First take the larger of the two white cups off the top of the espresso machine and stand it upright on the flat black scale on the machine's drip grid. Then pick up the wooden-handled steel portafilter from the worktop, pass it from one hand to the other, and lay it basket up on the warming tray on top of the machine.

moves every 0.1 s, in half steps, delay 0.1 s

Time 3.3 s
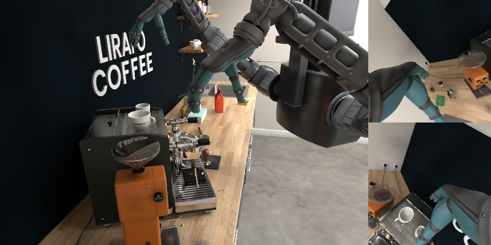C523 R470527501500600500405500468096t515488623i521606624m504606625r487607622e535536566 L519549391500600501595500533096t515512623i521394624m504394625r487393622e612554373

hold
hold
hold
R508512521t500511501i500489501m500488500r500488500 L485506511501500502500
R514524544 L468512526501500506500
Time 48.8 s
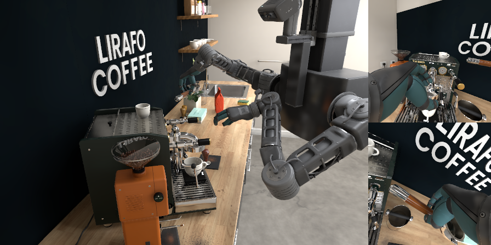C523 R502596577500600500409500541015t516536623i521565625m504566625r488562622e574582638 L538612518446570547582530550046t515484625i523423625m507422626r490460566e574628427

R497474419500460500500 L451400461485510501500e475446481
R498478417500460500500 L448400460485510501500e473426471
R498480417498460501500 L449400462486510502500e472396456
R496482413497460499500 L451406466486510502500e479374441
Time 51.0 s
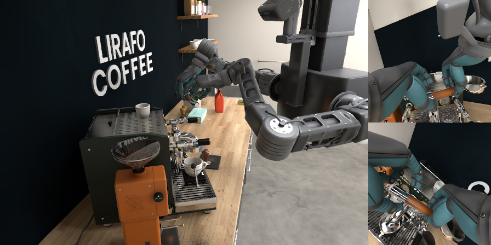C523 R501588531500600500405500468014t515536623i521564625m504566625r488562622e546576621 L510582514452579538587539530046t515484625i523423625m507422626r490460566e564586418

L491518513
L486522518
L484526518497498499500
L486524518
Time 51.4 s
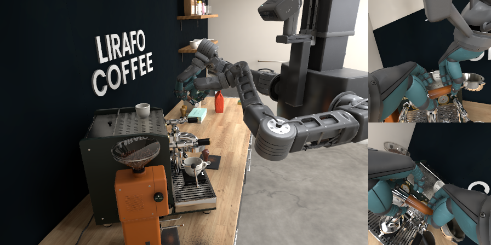C523 R501588531500600500405500468014t515536623i521564625m504566625r488562622e546576621 L507586518452579537587539530046t515484625i523423625m507422626r490460566e563588421

L489520514
Rt502525489r500499500 L493516508t500497499m500502499
L495510504t500489499i500504500m500505499r500500498
L496504502t501482497i500508500m500509498r500500497
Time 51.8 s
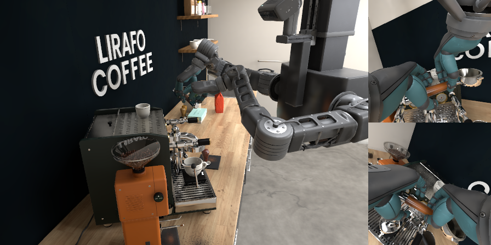C523 R501588531500600500405500468014t515536623i521564625m504566625r488562622e546576621 L505589519452580536587539530044t515482624i523423625m507423625r490460566e562589422

Lt501478495i499511499m499511498r500500497
Lt500506501i500499501m500499501r500500501
Lt499508502i501503501m500502502
Lt500509502i501503501m500502502
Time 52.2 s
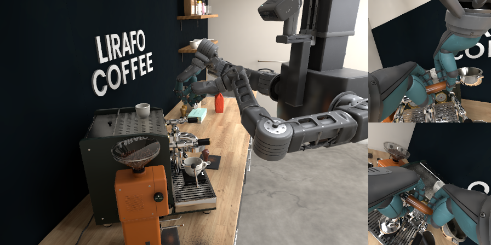C523 R501588531500600500405500468014t516536623i521565625m504566625r488562622e546576621 L505590520452580536587539530026t515471623i523429625m506430624r490460564e562589423

Lr500500501
Li500507500m500506500
Li500507500m500506500
Li500507500m500506500
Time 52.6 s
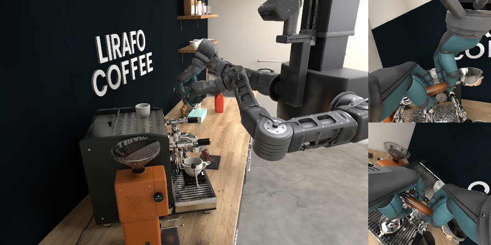C523 R501588531500600500405500468014t516536623i521565625m504566625r488562623e546576621 L505590520452580536587539530026t515477624i524436626m506436626r490460566e562589422

Li500502499m500506499
Lm500506500
Lm500505500
Lm500502500
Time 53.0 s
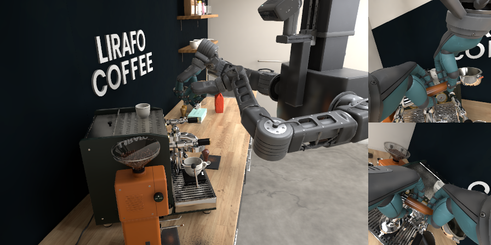C523 R501589531500600500405500468014t515536623i521564625m504566625r488563623e546576621 L505590520452580536587539530022t515477624i524438625m506442626r490460566e562589422

Lt500493499i499504499m500502498
Lt501485497i499507498m500505496r500500497
Lt502478494i498511497m499509495
Lt502480493i498511496m499509495r500500497
Lt502480493i498512496m499510495r500500497
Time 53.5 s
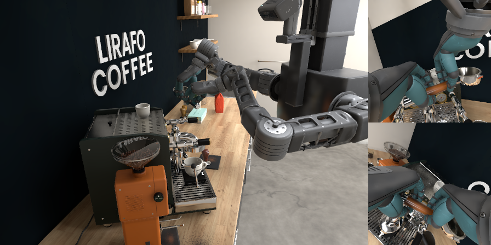C523 R501588531500600500405500468014t515536623i521564625m504566625r488563623e546576621 L505590520452580536587539530015t515472624i524440625m506444624r490460563e562589422

Lt501487497i499509498m500507498
Lr500500497
Li498509497r500499497
hold
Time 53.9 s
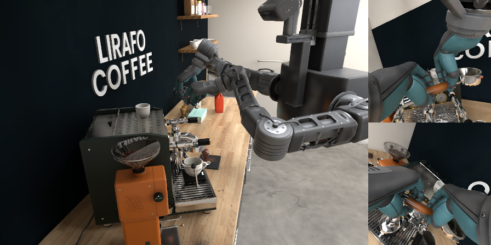C523 R501588531500600500405500468014t515536623i521564625m504566625r488563623e546576621 L505590520452580536587539530014t515471624i524440626m506445625r490460560e562589422

R500498500t502519492i499485494m501495498r500499500
Rt500507498i500495499m500498500 Lr500499498
Rt500499500i500501500m500501500r500501500
Rt500497500i500503500m500503500r500503500
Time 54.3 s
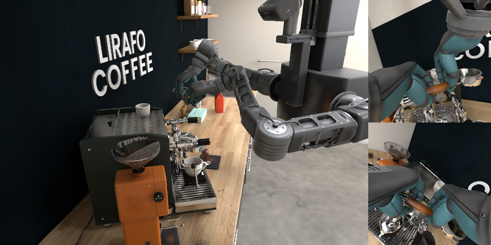C523 R502589531500600500405500468016t515534623i521565625m504567625r488563623e546576621 L505590520452580536587539530013t515472624i523441625m506446625r490458557e562589422

Rt500496500i500505500m500505500r500505500 Lm500505497r500499499
Rt500486501i500511500m500511500r500510499
Ri500508500m500506500r500510499 Lt504481495m500505497
Rr500508499 Lt505479493i499507497m500506496
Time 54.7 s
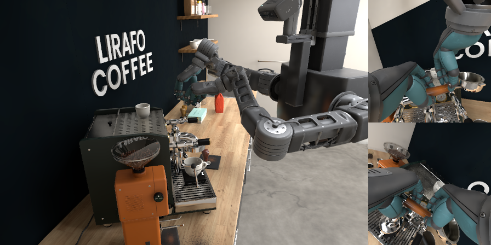C523 R501588531500600500405500468027t515529623i521570625m504572625r488568623e546576621 L505590520452580536587539529014t513473624i523443625m506446625r490457556e562589423

Lt506477492i499509497m499507496
hold
hold
Lt505478493
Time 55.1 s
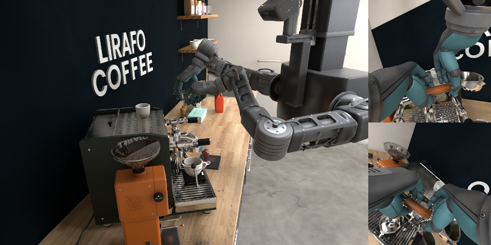C523 R501588531500600500405500468041t515519624i521575625m504575625r488576622e546576621 L505590520452580536587539529013t513473624i524442625m506446624r490457556e562589423

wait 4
R498500501
hold
hold
Lt506477493
hold
R498498501t500496500i500504500m500504500r500504500
R497488504
R496476506r500503500
